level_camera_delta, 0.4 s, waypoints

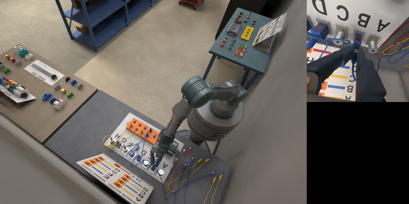R 77 1162 278, -23 86 -46, 86 -5 -51, 12. Base. Camera 1254, 4 84 55, 100 -5 0

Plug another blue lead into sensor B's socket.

R500508500500500500488 B500500500
